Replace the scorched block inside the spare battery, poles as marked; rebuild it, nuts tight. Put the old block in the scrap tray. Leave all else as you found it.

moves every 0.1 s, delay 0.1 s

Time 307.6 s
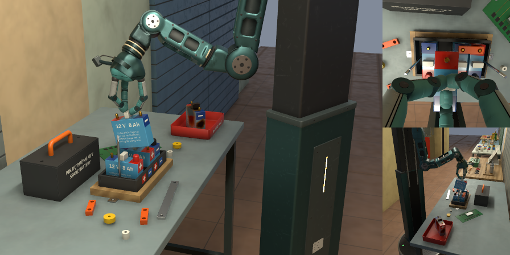C520 R454611589489599505572504569004t500494648i505503650m483510651e534579596

R501503500500501503500
R502512500
R501521500
R501528500
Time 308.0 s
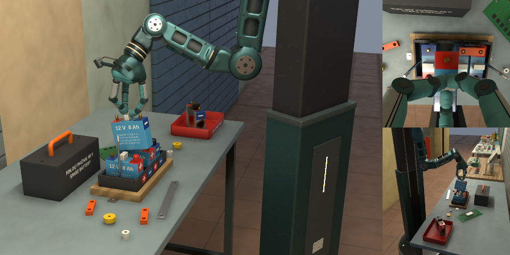C520 R454615589486599506572506569004t500494648i505503650m483510651e538579596

R500530500
R500525500
R500516500
R501509500
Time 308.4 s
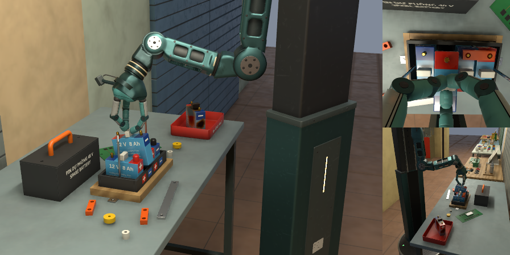C520 R454627589487599506572506569004t500494648i505503650m483510651e540579596

R501505500
hold
hold
hold
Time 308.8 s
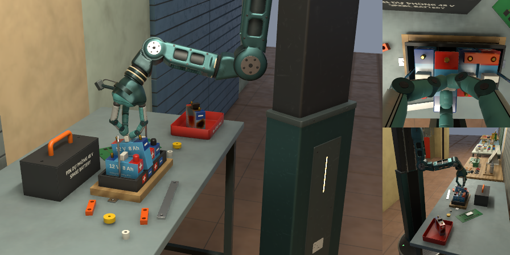C520 R453628589486599506572506569004t500494648i505503650m483510651e540579596

R504494500
R504483499
R501468500
R500459500
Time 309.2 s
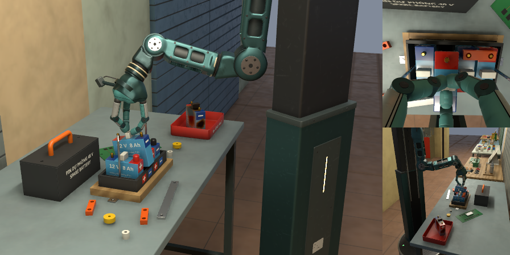C520 R454622589486599505572506569004t500494648i505503650m483510651e539579596

R500463500
R500473500
R500485500
hold
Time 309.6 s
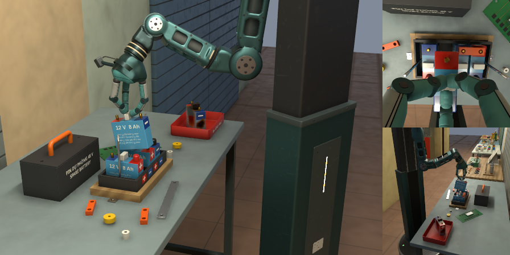C520 R454611589486599506572506569004t500494648i505503650m483510651e536579596

hold
hold
hold
R501499499501500503500
R502499499502500506500
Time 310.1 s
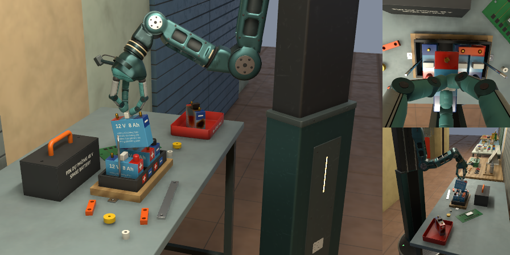C520 R454611589485599506572507569004t500494648i505503650m483510651e537579596

R503500499503500509500
R504500499504500510500
R504504499504500508500
R502509499502499505500
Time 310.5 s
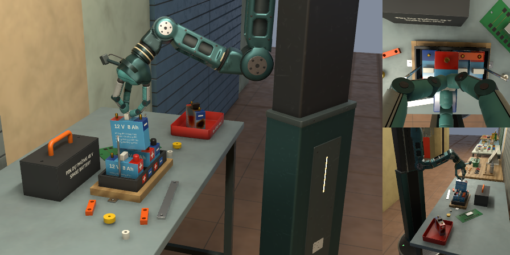C520 R455612589472595511571512569004t500494648i505503650m483510651e546579596

R501522500501500502500
R500532500500500501500
R501533500
R501526500
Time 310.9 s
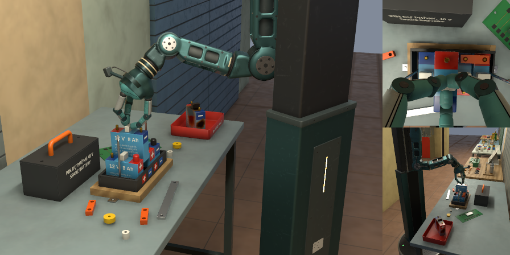C520 R454624589471595512570513570004t500494648i505503650m483510651e550579596

R501517500
R501509500
R501502500
hold
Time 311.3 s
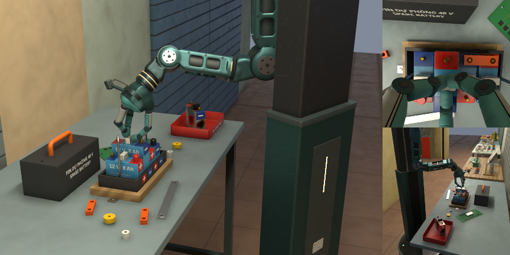C520 R455630589470595512570513570004t500494648i505503650m483510651e550579596

hold
R500504500
R501510500
R501514500
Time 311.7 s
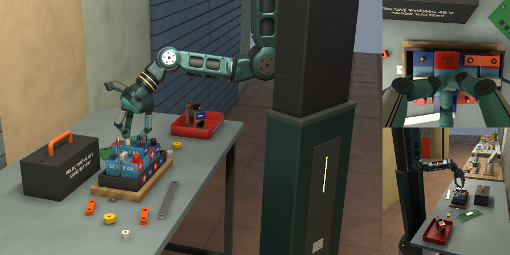C520 R455632589470595512570513570004t500494648i505503650m483510651e550579596

R501515500
R500512500
R500507499
R500502499
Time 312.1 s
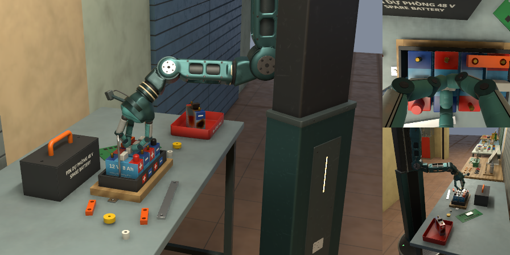C520 R454638589470595512570513570004t500494648i505503650m483510651e550579596

hold
hold
R501501500
R500502500
hold
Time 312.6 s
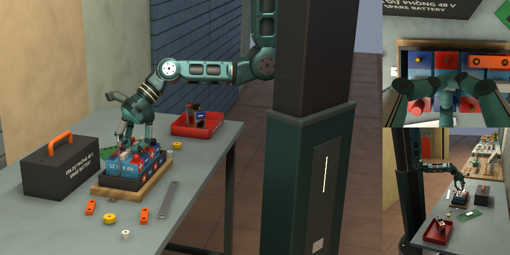C520 R455638589470595512570514570004t500494648i505503650m483510651e550579596

hold
Rt500520485i469482470m534480473
R500499501t500512492i478487481m527485482
Rt500495500i499499496m510494495
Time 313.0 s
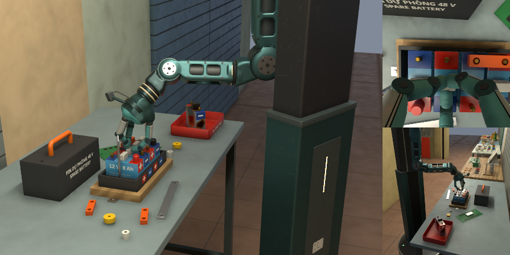C520 R455638589470595512570514570004t500494648i505503650m483510651e550579596

R499497500t500482504i515509502m497502501
R500490500500500499500t500481504i517510502m495503501
R499483501499501497500i517510503m494504501
R500482501498501495500t500495501i508504501
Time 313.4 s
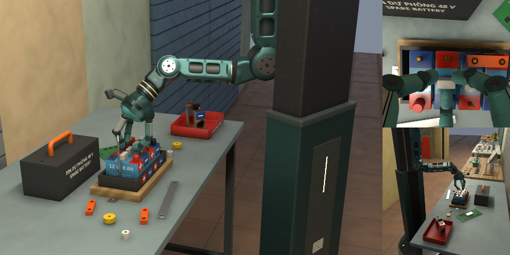C520 R455635589471595512570513570028t500477652i518510652m480512652e550579596

R499484500498501494500i502501500m499501500
R499490500
R500496500499500498500
hold
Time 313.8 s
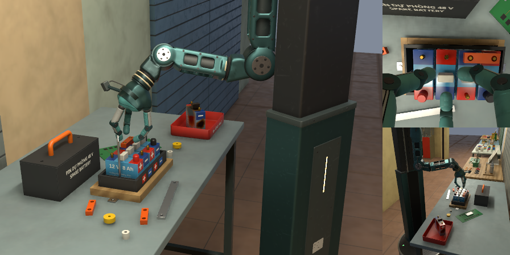C520 R455630589477597509572510569035t500475652i523513652m477513652e546579595

hold
R506496499500499499500t500497500i502501500m498501500
R513492496500498498500t500491500i507504500m493504500
R523487490499497496500t500486500i512507500m488507500
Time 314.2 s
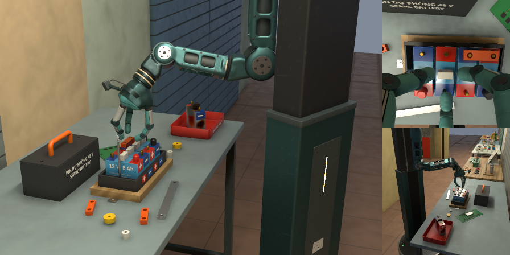C520 R457628588479597509571509570040t500471652i524514652m476514652e548579595

R530484483499496495500t500483500i515509500m485509500
R530486472499495494500t500485500i514508500m486508500
R527493463498494493500i509505500m491505500
R520503456498494492500
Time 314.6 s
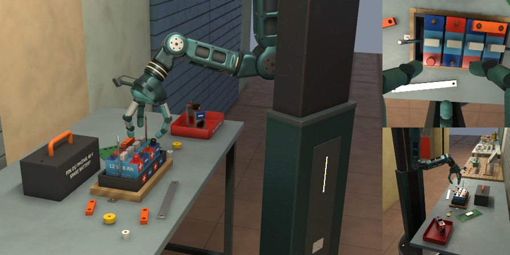C520 R469623577486599506567505574077t500453653i540523652m460523653e553579597

R514513454498494492500t500499500
R507521455498494493500
R504527458498494493500
R503532460498494493500
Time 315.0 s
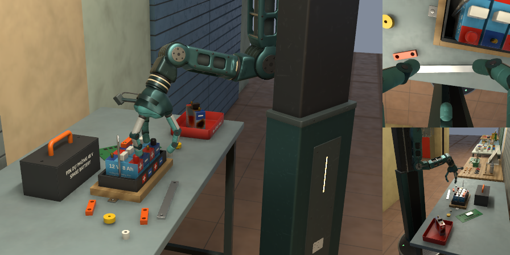C520 R474631558497600503560499580080t500452653i542524652m459524653e547579597

R502535462498494493500
R501536463498494493500
R500536465498494493500
R500534471498495494500
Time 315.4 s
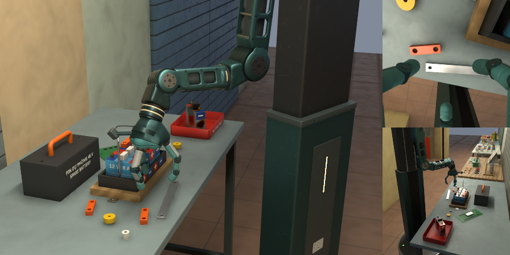C520 R475644544506600502553495584080t500452653i542524652m458524653e539579593

R500531479498496495500
R500524489498497497500
R500517497
R500508500
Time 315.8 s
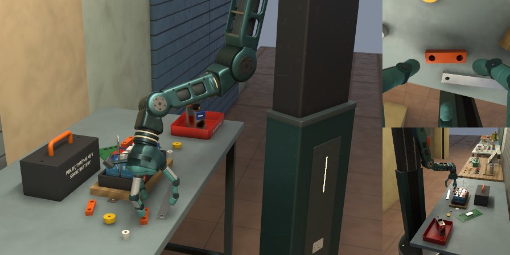C520 R475657537512599501548494587080t500452653i542524652m458524653e529578586

hold
R500500500
hold
R500501500
R500505500
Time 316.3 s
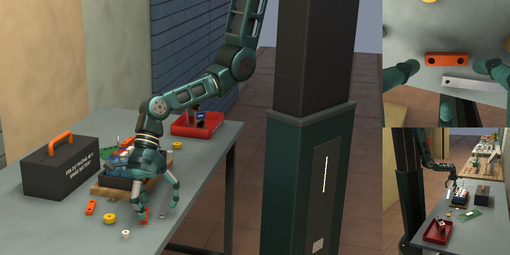C520 R475658537512599500548494587080t500452653i542524652m458524653e529578586

R499510500
R499511500
R498510500
R499506500
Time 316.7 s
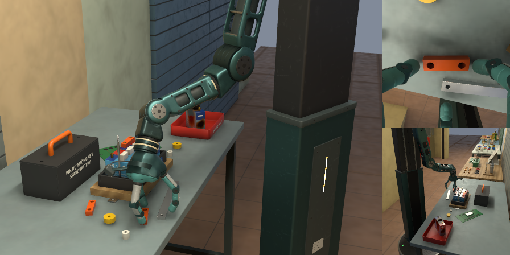C520 R475662537512599500548494587080t500452653i542524652m458524653e527577585

hold
hold
Rt500503500i498499500m502499500
Rt500509500i493496500m507496500
Rt500512500i490494500m510494500
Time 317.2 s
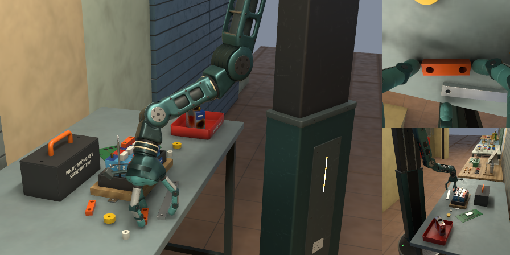C520 R475663537512599500548494587077t500453653i541524652m459524653e527577585

Rt500502500i497498500m503498500
Rt500508498i488493497m510494497
Rt500515495i478488493m517490493
Rt500520494i474485491m521488492
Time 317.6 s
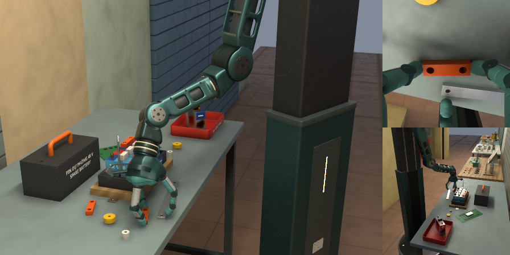C520 R475663537512599500548494587064t500458653i537521652m469518651e527577585

R500498500
R500494500t500523494i472484490m509495497
R500487501
R500479504500501500500m502499500
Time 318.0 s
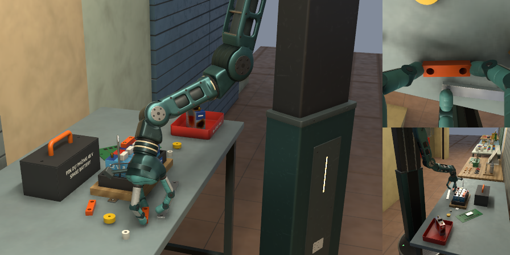C520 R475661537512599500548494587049t500459652i537521652m487507644e528577585

R499471514500504500500
R498465525500507499500
R498463535500508499500
R497464540500508500500
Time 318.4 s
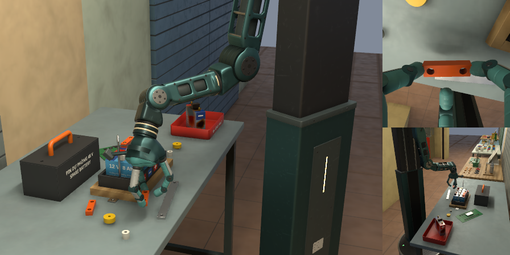C520 R474648544512599499554494584048t500459652i537521652m488507645e535579591

R497467544501508500500
R497469545501508500500
R496472547501507499500
R496476548501507499500
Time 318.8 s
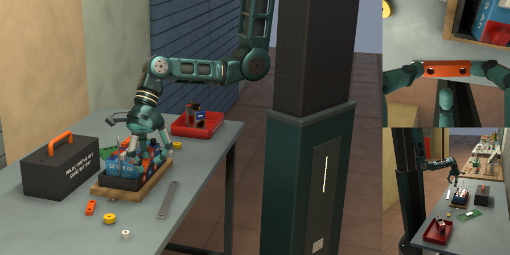C520 R473634563511599497564495577048t500459652i537521652m488507645e541579595

R496481550501508500500
R496486549500508500500
R497495541500506500500
R497503530501504500500
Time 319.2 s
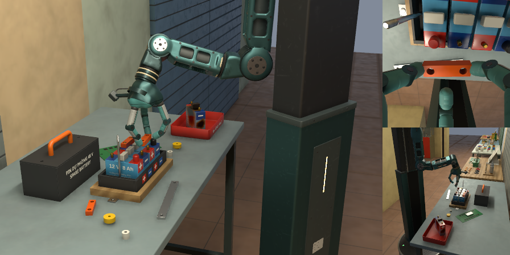C520 R471627583511599496572495569048t500459652i537521652m488507645e543579596

R498508517501503499500
R499509507
R500507502
hold
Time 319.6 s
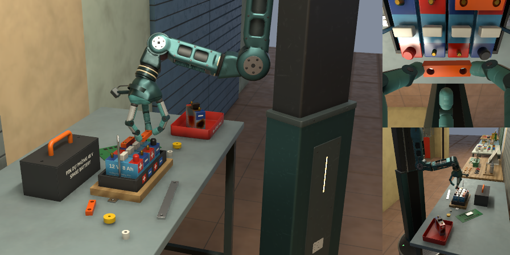C520 R471630589512599496574494567048t500459652i537521652m488507645e542579596

R500500500
hold
R500501500t500526492i467482487m504498498
R499507499501501500500t500533487i459477479m512493492
R499513498501502500500t500534487i458476479m512493492
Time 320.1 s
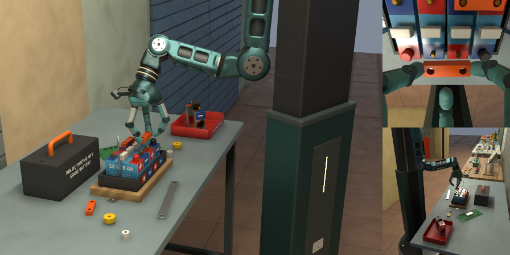C520 R471631589512599496574494566046t500460652i537521652m490506644e542579596

R500515499t500533487i459477480m507496496
R500515499501501499500t500531489i461479482m498501502
R500512500t500528490i464480484m493504505
R500509500t500526492i466482487m492505506
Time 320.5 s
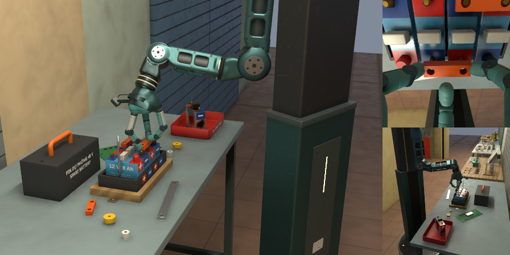C520 R471637589513599497576492565040t500460652i537521652m498501639e542579596

R500508500t500524492i468483488m493504504
R501509500i468483488m497502502
R501510500t500525492i466482487m501500499
R501510500t500528490i462480483m505497496
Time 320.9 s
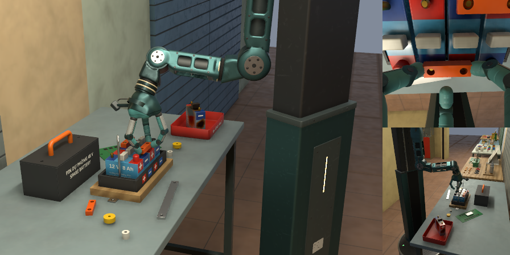C520 R470639589512599497576493565046t500460652i537521652m491505644e542579596

R502510500t500530489i461479482m507496495
R501510500i461479482m505497497
R502510500t500529490i461479483m501499500
R502509500t500528490i463479484m498501502
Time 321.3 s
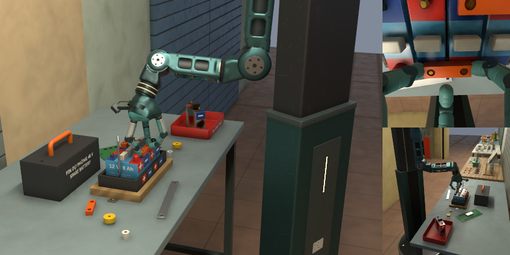C520 R470641589511599497576493565041t500461652i537522652m497502640e542579596

R501505500t500527491i464479485m497502503
R502501501
R502500501t500526492i465480486m498501502
Ri466480486m498501500
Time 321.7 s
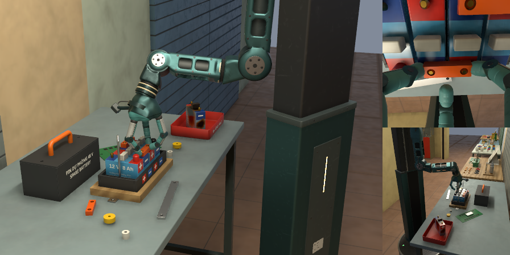C520 R470640589512599497576493565043t500460652i537522652m494503642e543580596

R501501500m498501500
Rt500525492i467481487
Rt500519495i475485492
Rt500507498i491495498
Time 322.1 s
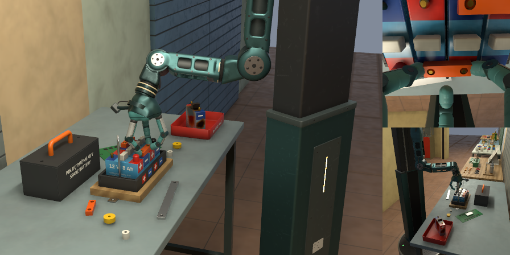C520 R470640589512599497576493565045t500460652i537522652m492504643e542579596

Rt500499500i500500501
Rt500499500i501500500
Rt500499500i501501500m499501500
Rt500498500i501501500m498501501
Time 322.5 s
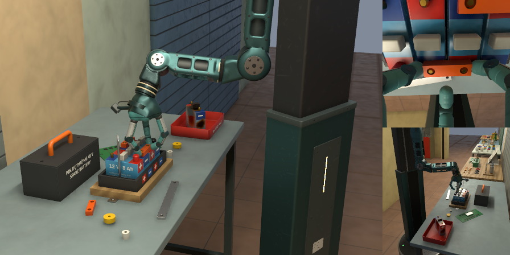C520 R471640589512599497576492565049t500458652i540523652m492505643e542579596

Rt500495500i504502500m492505503
Rt500489500i508505500m479512507
Rt500488501i509505500m473516508
Rt500492501i509505500m476514506
Ri504502500m485509503
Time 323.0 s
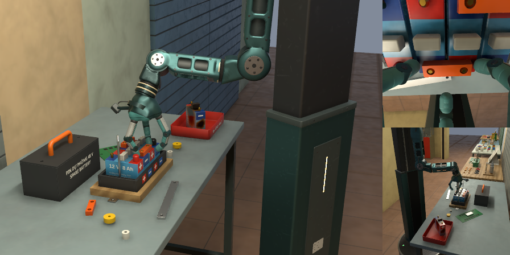C520 R471640589512599497576492565075t500450652i546527652m470517651e542579596

Rt500495500
R500501500m496502500
R500494500m498501500
R500486500i501500500
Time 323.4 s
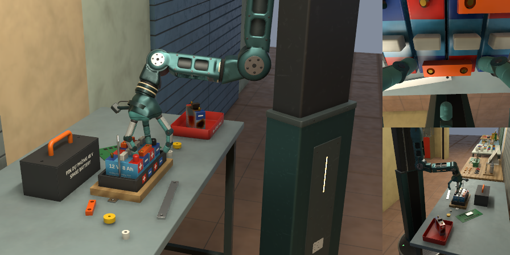C520 R471640589512599497576493565088t500446652i548528652m459523652e543579596

R500478499500499500500t500502500i499500500
R500474495500498501500t500504500i497498500
R498480485500497501500t500506500i495497500
R495490473500496501500t500505500i495497500
